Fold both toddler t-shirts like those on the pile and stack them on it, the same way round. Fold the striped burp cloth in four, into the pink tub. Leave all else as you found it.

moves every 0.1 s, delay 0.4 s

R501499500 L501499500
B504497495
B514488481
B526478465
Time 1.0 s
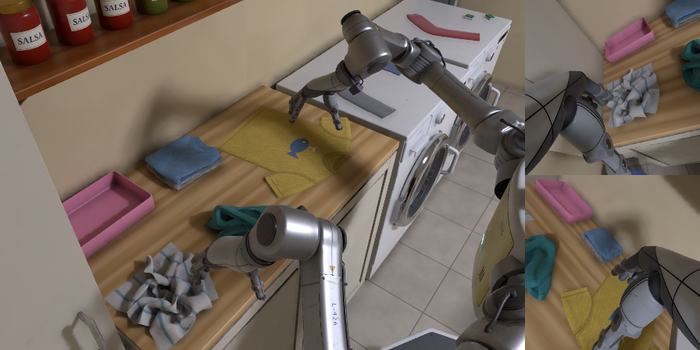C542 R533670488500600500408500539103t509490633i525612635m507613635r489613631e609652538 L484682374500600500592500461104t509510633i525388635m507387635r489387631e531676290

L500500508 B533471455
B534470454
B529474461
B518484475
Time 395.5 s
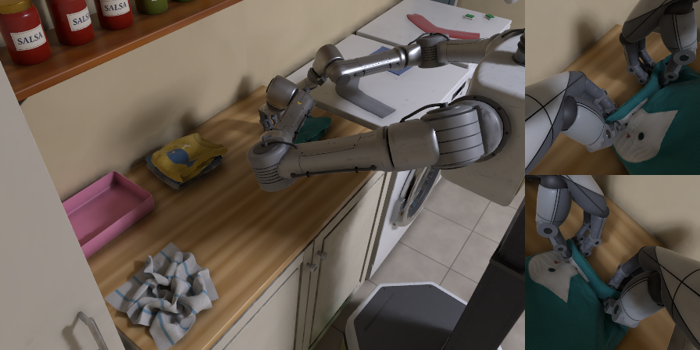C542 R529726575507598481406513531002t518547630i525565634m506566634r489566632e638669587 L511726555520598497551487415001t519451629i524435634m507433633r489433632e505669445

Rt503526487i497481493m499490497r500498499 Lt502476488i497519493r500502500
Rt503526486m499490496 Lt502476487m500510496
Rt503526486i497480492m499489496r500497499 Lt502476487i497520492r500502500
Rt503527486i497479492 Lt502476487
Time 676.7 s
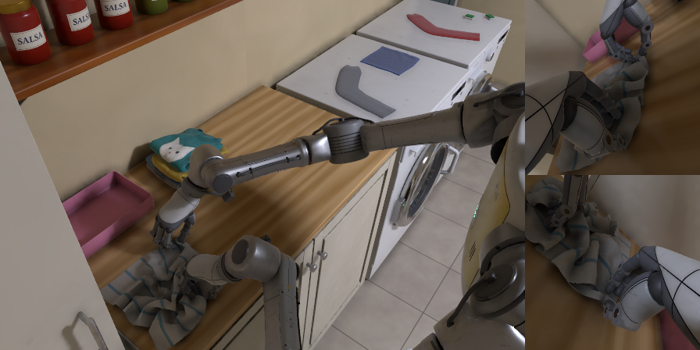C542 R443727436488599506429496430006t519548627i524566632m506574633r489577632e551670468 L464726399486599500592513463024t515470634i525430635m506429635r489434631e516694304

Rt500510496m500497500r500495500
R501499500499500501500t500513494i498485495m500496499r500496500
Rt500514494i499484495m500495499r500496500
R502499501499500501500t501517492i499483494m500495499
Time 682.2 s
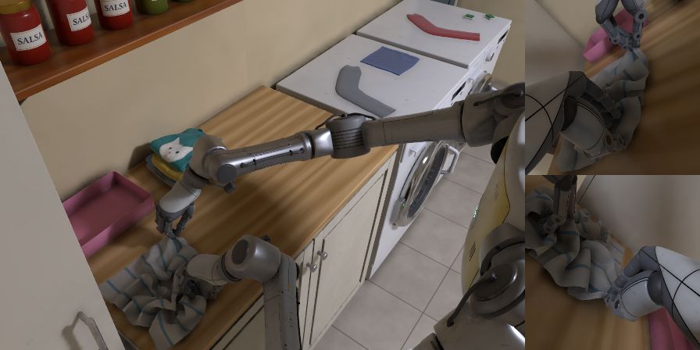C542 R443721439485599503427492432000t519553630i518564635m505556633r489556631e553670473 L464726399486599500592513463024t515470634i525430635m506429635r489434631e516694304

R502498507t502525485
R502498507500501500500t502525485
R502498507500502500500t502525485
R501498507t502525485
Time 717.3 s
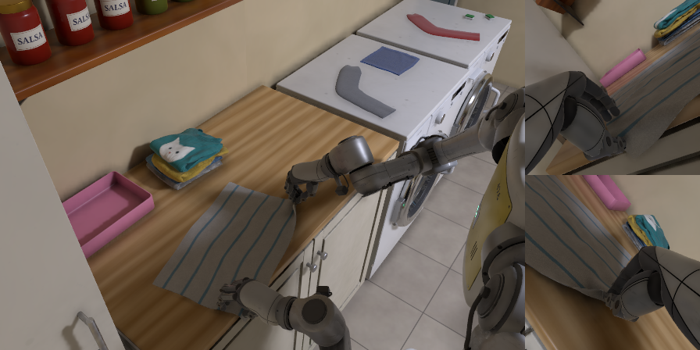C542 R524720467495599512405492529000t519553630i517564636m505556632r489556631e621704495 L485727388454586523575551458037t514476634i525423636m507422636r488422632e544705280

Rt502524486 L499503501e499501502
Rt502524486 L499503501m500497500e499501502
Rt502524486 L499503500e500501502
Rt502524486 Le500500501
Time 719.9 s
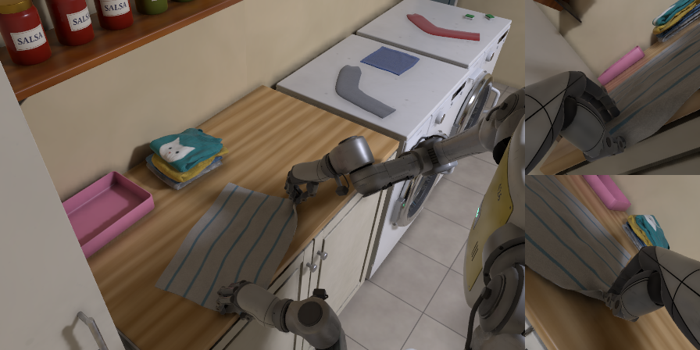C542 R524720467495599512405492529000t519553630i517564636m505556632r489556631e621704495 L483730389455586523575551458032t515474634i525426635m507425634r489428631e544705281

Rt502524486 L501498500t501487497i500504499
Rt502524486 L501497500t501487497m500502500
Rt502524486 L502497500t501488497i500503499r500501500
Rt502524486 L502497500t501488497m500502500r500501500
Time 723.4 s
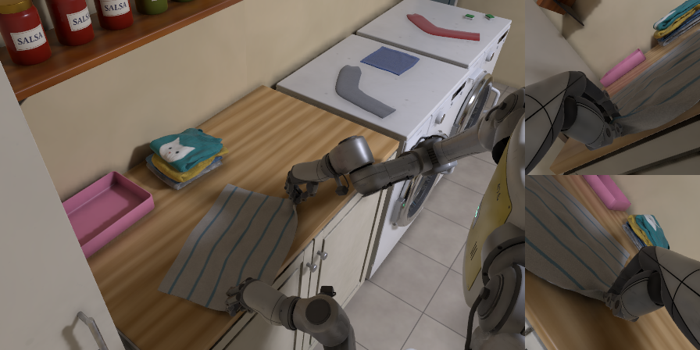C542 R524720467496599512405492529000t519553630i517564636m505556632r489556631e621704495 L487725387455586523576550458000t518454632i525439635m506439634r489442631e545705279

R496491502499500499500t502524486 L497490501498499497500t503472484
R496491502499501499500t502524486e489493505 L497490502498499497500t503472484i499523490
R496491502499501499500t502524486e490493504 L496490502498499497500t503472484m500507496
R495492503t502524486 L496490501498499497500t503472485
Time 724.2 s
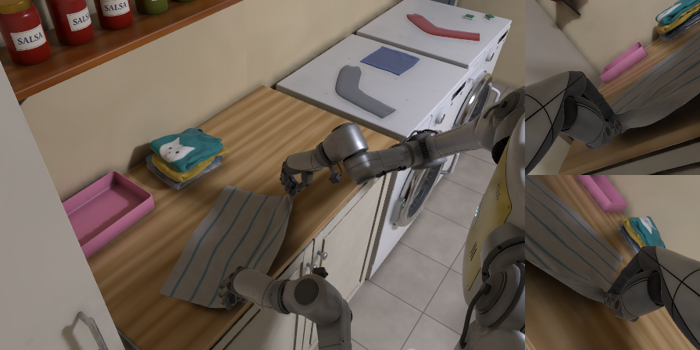C542 R520713468498600510405495530000t519553630i517564636m505556632r489556631e615701497 L484717388464592517582540458000t519451631i517437635m506444633r489444631e536701283

R490491504499501498500t502524486 L492490503498499495500t503473485
R489491505t502524486 L492490503498499495500t503473485
R489490505500501499500t502524486 L491489503497499496500t503473485
R488491506499501499500t502524486 L490490504497499496500t503473485
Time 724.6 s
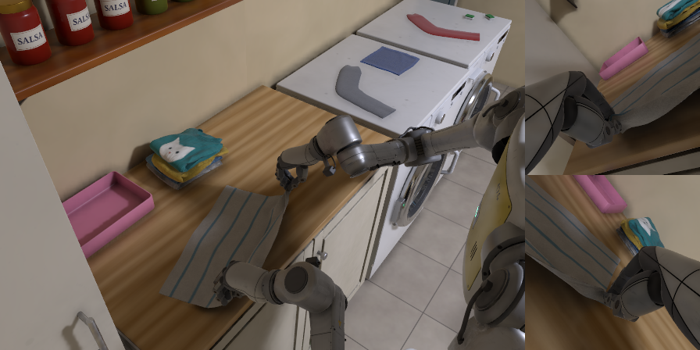C542 R517710470501600509405498530000t519553630i517564636m505556632r489556631e610699498 L482714389469594513585533458000t519450631i518437635m506444633r489444631e531699286

R487492506499500498500t502524486 L490491504498498495500t503473485
R487494505499500498500t502524486 L490492504498498495500t503473485e484490511
R487494505t502524486 L490493504497499495500t503473485
R488495505499501499500t502524486 L490495503497499495500t503473485
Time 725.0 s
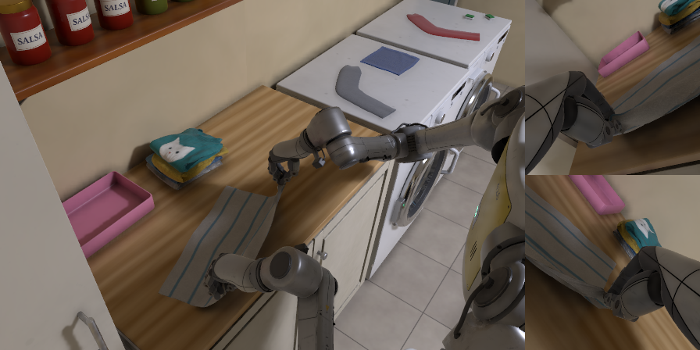C542 R512706472503600507405501532000t519553630i517564636m505556632r489556631e604696498 L478710390476597509587526459000t519450631i518436635m505444633r489444631e525696290

R488496505499501498500t502524486 L490496503498499496500t503473485
R488499505499500498500t502524486 L490498504498499496500t503473485
R488500506499500499500t502524486 L491500504498499495500t503473485
R488502506499501499500t502524486 L490500504498499495500t503473485
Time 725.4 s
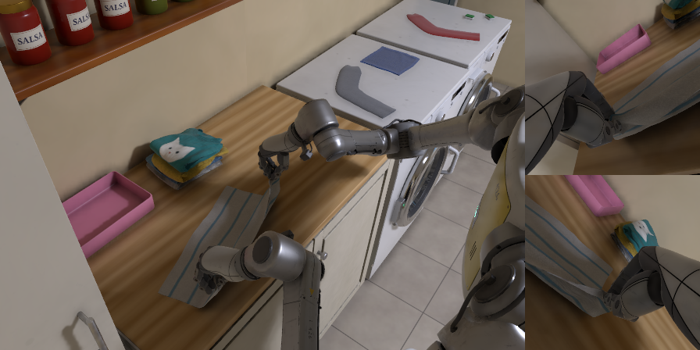C542 R506704474506600506405503532000t519553630i517565636m505556632r489556631e598693499 L473708391484599505590517460000t519450631i518436635m505444633r489444631e518692295

R487502506499501498500t502524486 L490500503498499495500t503473485
R487503506t502524486 L489501503498499496500t503473485
R487504505499500499500t502524486 L489502504498500496500t503473485
R488505505499500498500t502524486 L490503504498500495500t503473485
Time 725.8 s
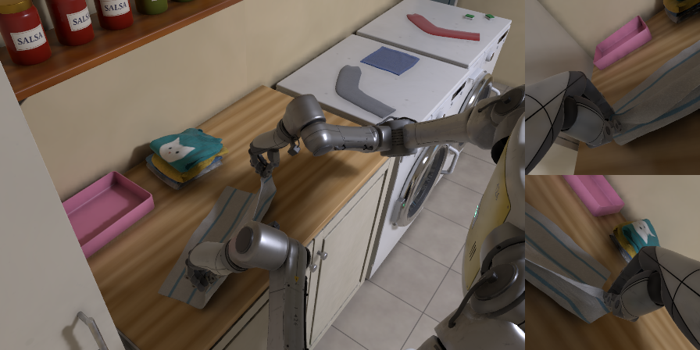C542 R501704477509600504406507532000t519553630i517565636m505556632r489556631e594691498 L469708393491600502592509461000t519450631i518436635m505444633r489444631e514690299

R488505506499501498500t502524486 L491503504498499495500t503473485
R489506505499501498500t502524486 L491503503498499495500t503473485
R489506505t502524486 L491502503498499496500t503473485
R491506504499500499500t502524486 L492503503498499496500t503473485
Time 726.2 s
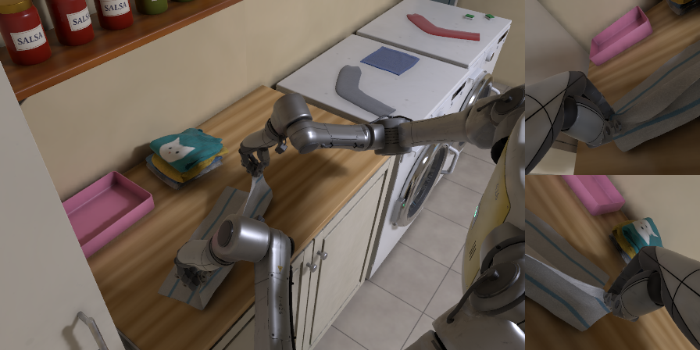C542 R494706479512599502406511533000t519553630i517565636m505556632r489556631e589689497 L464709395498600499592501461000t519450631i518436635m505444633r489444631e511687303

R492506504499501498500t502524486 L493503503498499496500t503473485
R492505503499501498500t502524486 L494503503499500496500t503473485
R493505503t502524486 L495504502499500497500t503473485
R494506503500500499500t502524486 L495504502499500498500t503473485
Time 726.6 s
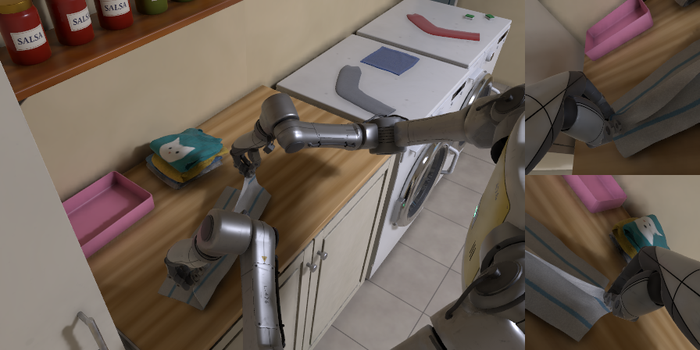C542 R489709481515599501407514533000t519553630i518565636m505556632r489556631e585687496 L460711396506600495593493463000t519450631i518436635m505444633r489444631e508685307

R494507503500500498500t502524486 L495505502499500498500t503473485
R494507502499501498500t502524486 L495505502499500497500t503473485
R494507502t502524486 L496506501499500497500t503473485
R495508502499500499500t502524486 L496506501499500497500t503473485
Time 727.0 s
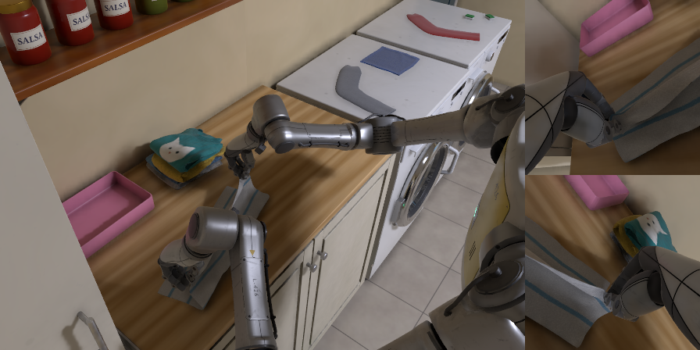C542 R486712483518598499407517534000t519553630i518565636m505556632r489556631e582686495 L457713397512599493592487463000t519450631i518436635m505444633r489444631e506684311

R496508502500500498500t502524486 L496507501499500498500t503473485r500501500
R496508502500501498500t502524486 L497507502499500498500t503473485
R496508502t502524486 L498507502499500497500t503473485
R497509502499500499500t502524486 L498507501499500497500t503473485
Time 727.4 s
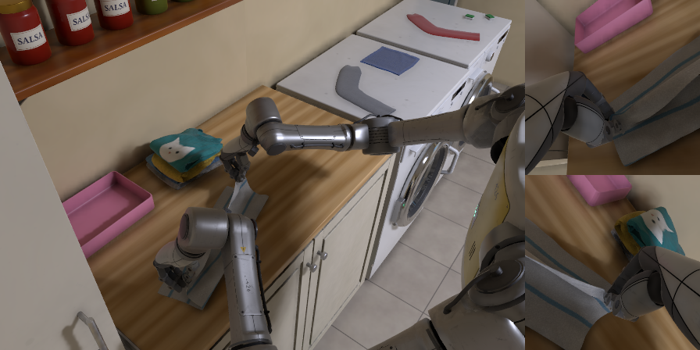C542 R483715484520598498408520534000t519553630i518565636m505556632r489556631e580685493 L455716398516598492591482463000t519449631i518436636m505443633r489444631e506683313

R498508501499500499500t502524486 L498506501499500498500t503473485e497497505
R499504500t502524486 L500504500t503473485
Rt502524486 Lt503473485
Rt502524486 Lt503473485
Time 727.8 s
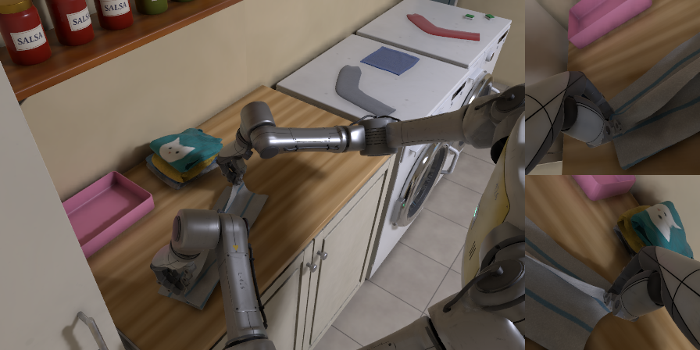C542 R481719485523597497409523534000t519553630i518565636m505556632r489556631e578685492 L453719399520597490590477464000t519449631i518436636m505443633r489445631e505683316

R502499500t502524486 Lt503473485
Rt502524486 Lt503473485
Rt502524486 Lt503473485
Rt502524486 Lt503473485
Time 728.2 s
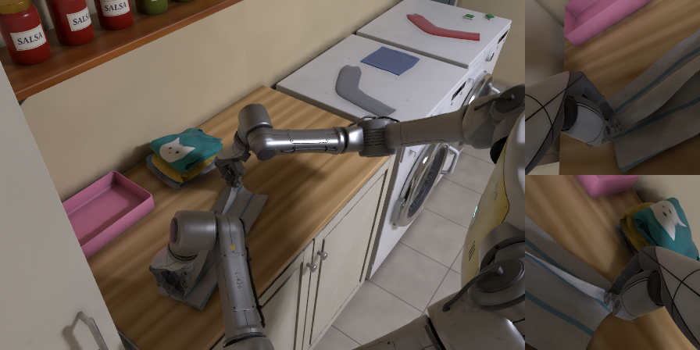C542 R480721485524597496409524534000t519553630i518565636m505556632r489556631e577685491 L453721399522597489590476464000t519449631i518436636m505443633r489445631e505683316

R501500500t502524486 L500500500500500501500t503473485
R500501500501500502500t502524486 L500501500501500503500t503473485
R500502500502500504500t502524486 L500502500502500504500t503473485
R500501500502500505500t502524486 L500501500502500504500t503473485
R500501500502500505500t502520489i504476491m501496498r500501500 L500500500502500505500t502477488i504523491m500505498r500499500
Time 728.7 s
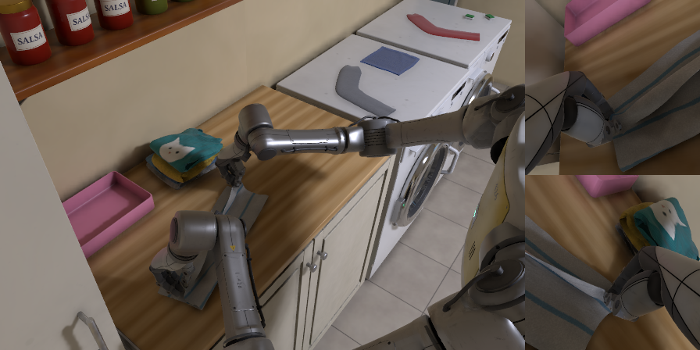C542 R480721485524597497409524534000t519553630i518565636m505556632r489556631e577685491 L453721399521597489590476464000t519449631i518436636m505443633r489445631e505683316

R500500500503500506500t500506497i505484494m501500500r500503500e506503502 L500499500503500507500t500491496i505516495m500501500r500497500
R499499500503500507500t497488503i504496498m501507502r500508500 L500498501503500507500t498509502i503504499m501494502r500491500
R499499500503500508500t497485504i500499499m500504501r500506500 L501497500503500507500t498513503i498500499r500494500
R500499500502500507500t497482505i500500499m500505501r500505500 L501496500503500507500t497514503i498499499m501494501r500495500
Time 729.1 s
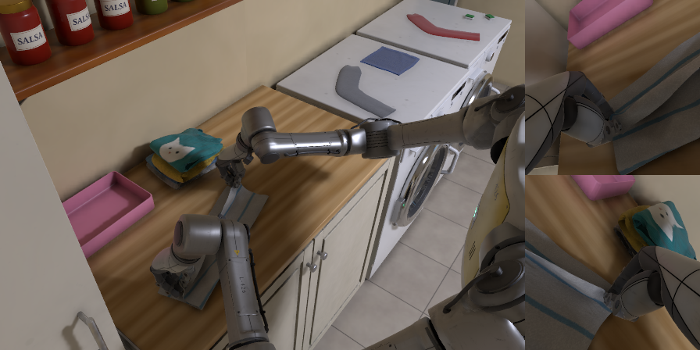C542 R479722485518598499408517535000t519553630i518565636m505556633r489556631e579687491 L452722399516598492591482463000t519449631i518436636m505443633r489445631e506684315

R500499499502500507500i501503501r500503500 L502496500503500507500i500497500r500498500
R500499499503500507500t499494501i500504501m500504501r500504500 L502496500503500507500t499505501i500496501m500496501r500496500
R501499500503500507500i500504500m500503500r500504500 L502497500503500507500m500498500
R501498500503500507500m500503500 L503497500503500507500t500502500i500496500m500497500r500496500
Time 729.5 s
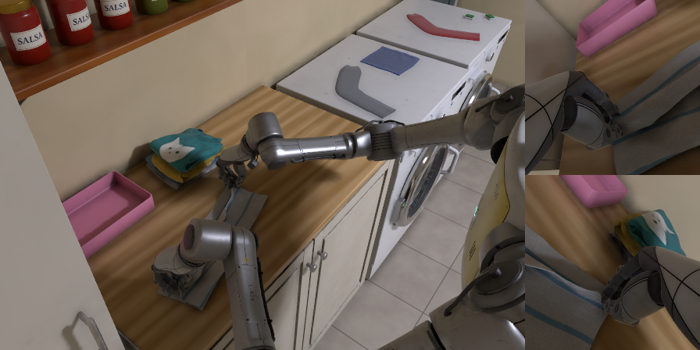C542 R478723486508600503407506535004t517542633i524562635m506562635r489563631e583689492 L451721399506600496593493463004t517459633i525438635m506438635r489437631e508686312

R501498499502500507500i500502500 L504498499502500506500t500502500r500497500
R500497499502500507500t500498500m500502500r500502500 L503497499502500506500m500498500
R500497499503500507500i500502500 L503497500503500507500i500499500
R501498499503500506500t500497500i500502500m500503500r500503500 L504498500503500507500t500503500i500497500m500497500r500497500
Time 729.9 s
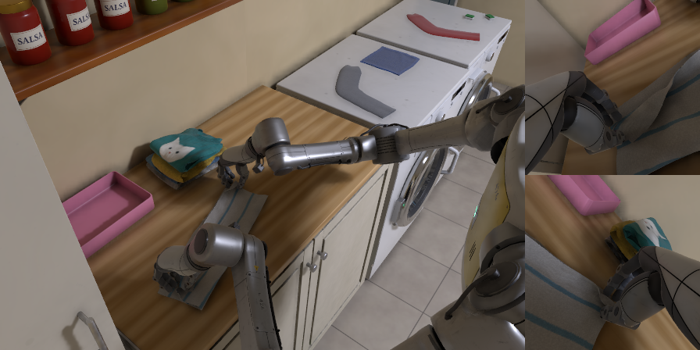C542 R477722486498600507407495535017t516534635i525567635m506567636r489567631e586692492 L451720400495600500593505463015t516465635i525434636m506434635r489434631e510689309

R501497499502500506500t499495500i500506500m500505500r500506500 L505497499503500506500t499506500i500494500m500494500r500494500
R502497499502500505500t499492499i500508500m500508500r500508500 L504498499502500505500t499509500i500491500m500491500r500491500
Rt498490499i500510500m500510500r500510500 Lt498510500i500490500m500490500r500490500
Lt498510500i500491500m500490500r500491500
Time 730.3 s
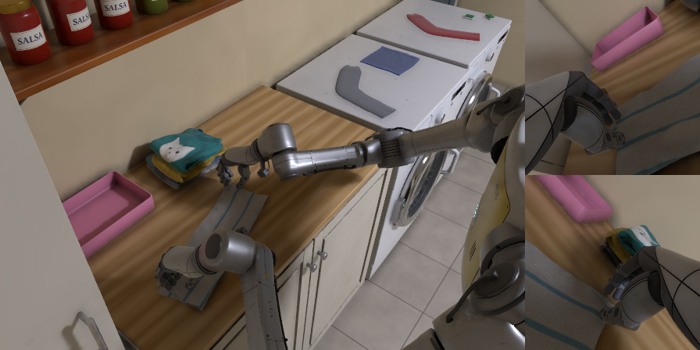C542 R477721486488599511408485535020t515532635i525569635m506569635r489570631e590695491 L452719400485599504592515463019t516467634i525431635m506432635r489431631e513691307

R500500500 Li500494500r500494500
L501499500m500497500
hold
R502497499 L502497500
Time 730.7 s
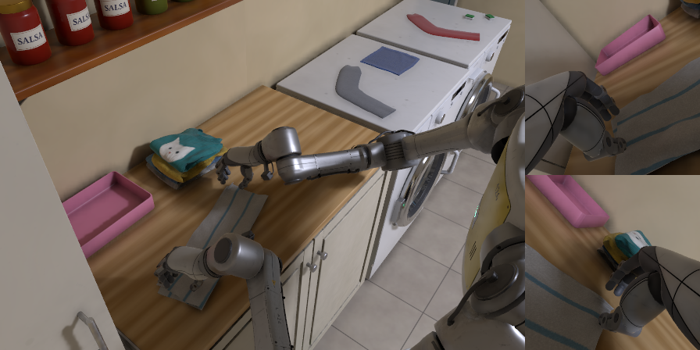C542 R477721486482598513409479534040t514523634i525579635m506579635r489580631e593697491 L453719400480598506591521464040t514477635i525421635m507421635r489420631e515693305

R502491499499497500500 L502492499501501500500
R502485498499494499500 L503485497501501501500e495493495
R503482497499493499500 L505482496501502501500
R503483497499493499500 L506484495501502501500
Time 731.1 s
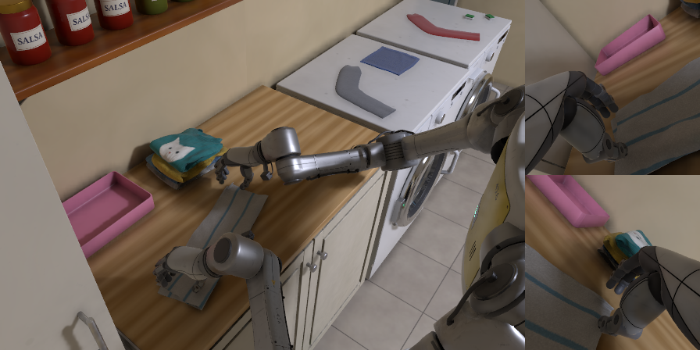C542 R476721486482598513408479534044t514520634i525581635m506581635r489582631e593697491 L453719400480598506591521464050t513482635i525416635m507416635r489416631e515693305

R503487496499493499500 L506487495502502501500
R502490495499492499500t500498500i500502500m500502500r500502500 L506490495i500499500m500499500r500499500
R502494494499490498500i500503500 L507494494501502501500
R502497492499487498500i500502500e500487512 L509496493501503502500
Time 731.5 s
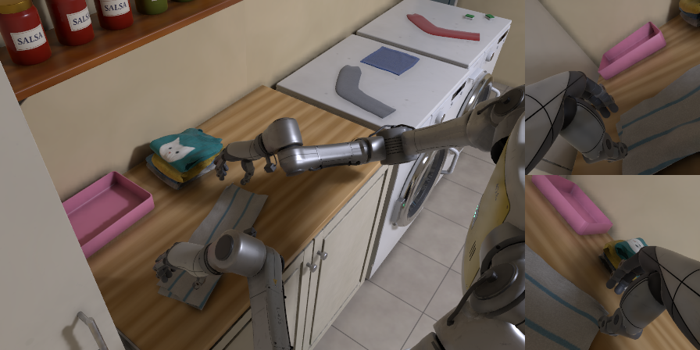C542 R477715485483598510406481527044t514520634i525581635m506581635r489582631e593694494 L454713399479597508590522462050t513482635i525416635m507416635r489416631e514691303

R501499490500485498500t499496500i500504500m500504500r500504500 L509497492500503501500t500501500i500499500m500499500r500499500
R501499488500485498500t500498500i500501500m500502500r500502500 L510497491500504501500
R500499486500485498500t499496500i500504500m500504500r500504500 L511498489501504501500t500502499i500499500m500499500r500499500
R499498483500485498500t500499500i500501500m500501500r500501500 L511497488501503501500i500499500r500499500
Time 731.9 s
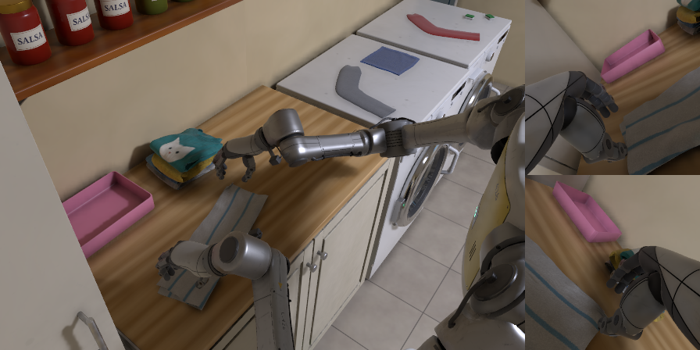C542 R478712482484599506402483514048t513519634i525583635m506583636r489583631e593691498 L456710397478597511588525460051t513482635i525416635m507416635r489415631e515691300

R498499482500485498500t499496500i500504500m500504500r500504500 L512497487501503501500i500498500m500499500r500498500
R498498481500485498500t500499500i500501500m500501500r500501500 L513498486501503501500t500501500m500498500
R498499480500485498500t499496500i500504500m500504500r500504500 L514498484500503501500t500501500
R497499478500485498500t500499500i500501500m500501500r500501500 L515498484500504501500t500502500i500499500r500499500e508494479
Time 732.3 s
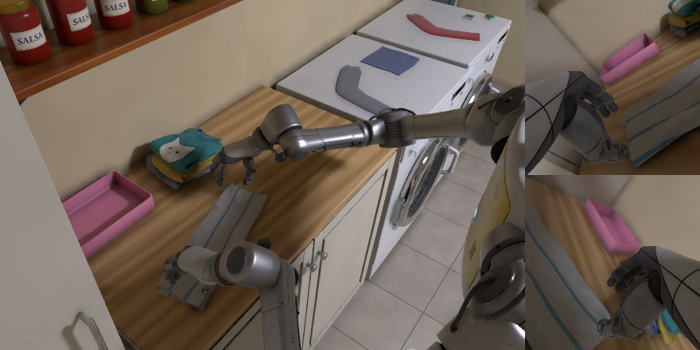C542 R478712476486599504401486491055t513515634i525586635m506587636r489587631e592686502 L461709393476596512585527456053t513484634i525415635m507415635r489414631e517690293

R496499478500486498500t499496500i500504500m500504500r500504500 L516499483501504501500i500499500m500499500r500499500e510494477
R496498478500486498500t500499500i500501500m500501500r500501500 L516499482501503501500i500498500m500499500r500498500e512495477
R497498478500485498500t499496500i500504500m500504500r500504500 L517499481501503501500t500501500m500499500
R497498478500485498500t500499500i500501500m500501500r500501500 L516499482500503501500m500499500
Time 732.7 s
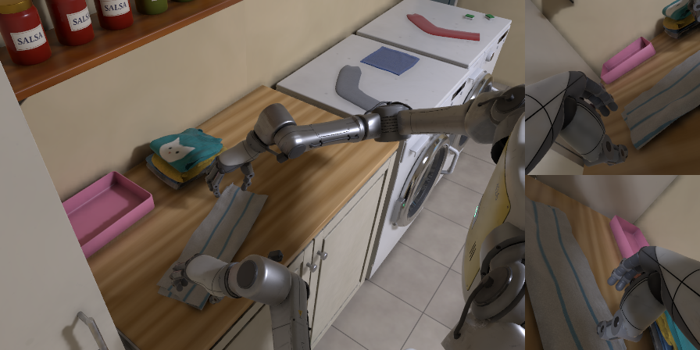C542 R476712468489599501405490469061t512512634i525589635m506590636r489590631e588681503 L466708386475596514583529452056t513485634i525413635m507413635r489413631e521690285

R497499479500485498500t499496500i500504500m500504500r500504500 L511499489
R496499480500485498500t500499500i500501500m500501500r500501500 L505500496
R496499482500485498500t499496500i500504500m500504500r500504500 L501500500
R496499482500485498500t500498500i500501500m500501500r500501500
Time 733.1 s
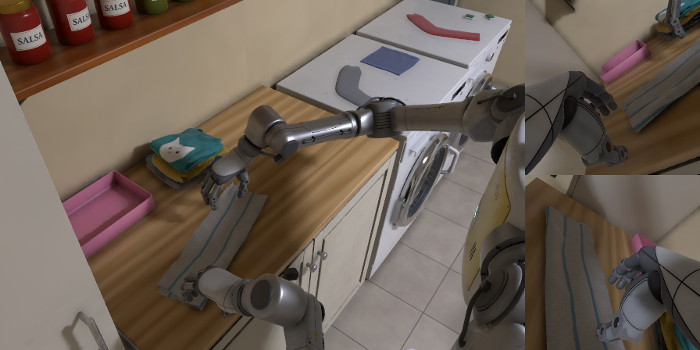C542 R475712458492600500414493449067t512510634i525593636m506593636r489593631e582677502 L473708379474595517580531448059t513486634i525411635m507412635r488411631e527688275

R497499484500485498500t499495500i500504500m500504500r500504500
R498498486500486498500t500498500i500501500m500501500r500501500
R498498488500486498500t499496500i500504500m500504500r500504500
R499499490500486499500t499494500i500507500m500507500r500507500
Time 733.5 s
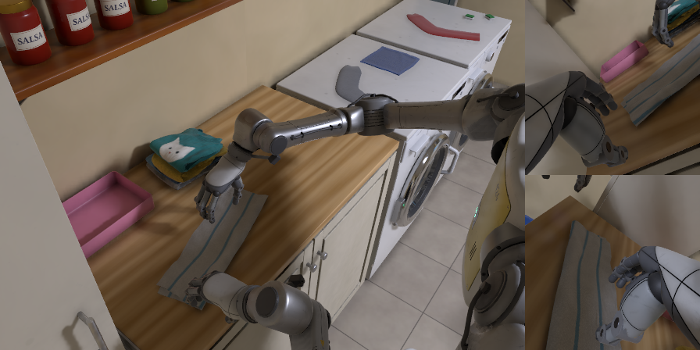C542 R473712449495600499428496431073t511507634i525596636m506596636r489596631e575672499 L474708377474595517579531447059t513487634i525411635m507411635r488411631e530687271

R499500492500489499500t499491500i500510500m500510500r500510500
R499502494500493499500t499493500i500508500m500508500r500508500
R500504495500495500500t499496500
R500507495500496500500
